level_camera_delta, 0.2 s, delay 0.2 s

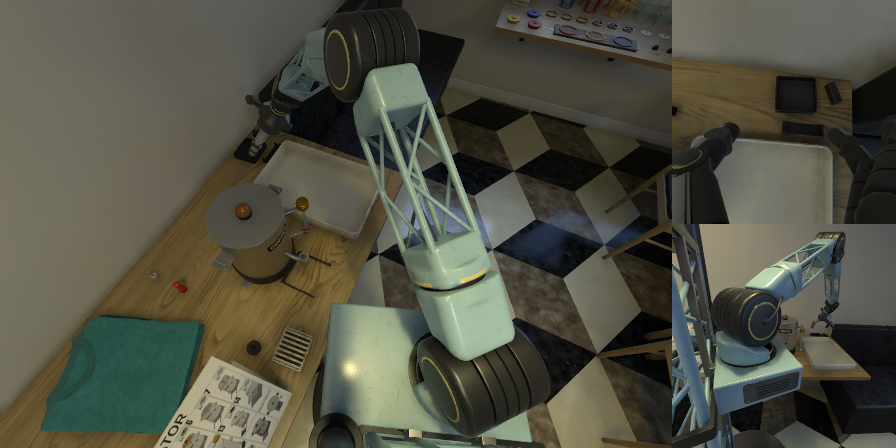R -267 773 822, -48 85 21, 36 -2 93, 121, tips 0 -73 176, 30 124 157, 0 71 179, -30 125 157. Base. Camera 926, 0 86 51, 100 0 0

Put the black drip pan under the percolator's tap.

R440567558503499505501t500500500m500500500r500500500 B500500500
